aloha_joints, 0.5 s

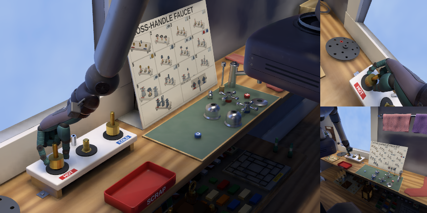R joints -42 78 -5 82 -12 -18 23, 498 382 83, -5 8 -100, 83 56 0, 8, tips -5 30 124, 34 62 126, 6 44 70, -10 42 62, -22 40 55. Torso joints 870. Base. Camera -370 872 734, 64 -61 -47, -69 -73 1
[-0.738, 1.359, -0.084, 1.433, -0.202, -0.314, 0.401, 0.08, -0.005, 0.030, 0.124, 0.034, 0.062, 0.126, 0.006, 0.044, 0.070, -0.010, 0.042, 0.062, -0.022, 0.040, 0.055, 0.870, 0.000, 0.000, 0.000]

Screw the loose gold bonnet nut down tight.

[-0.739, 1.359, -0.086, 1.433, -0.201, -0.314, 0.401, 0.00, 0.009, 0.035, 0.123, 0.025, 0.056, 0.123, 0.006, 0.044, 0.070, -0.010, 0.042, 0.062, -0.022, 0.040, 0.055, 0.870, 0.000, 0.000, 0.000]
